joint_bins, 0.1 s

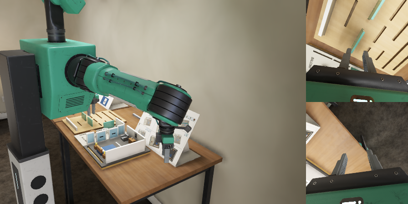R joints 67 92 -100 134 -114 66 84, 320 -421 154, 0 0 -100, -61 -79 0, 52. L joints 78 70 -115 125 63 -64 -15, 387 338 105, 0 0 -100, 98 22 0, 30. Torso joints 766. Base. Camera -410 -1091 757, 65 68 -33, 73 -68 3

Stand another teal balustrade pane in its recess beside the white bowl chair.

128 128 128 128 128 128 128 120 128 129 127 126 130 130 110 70 128 128 128 128
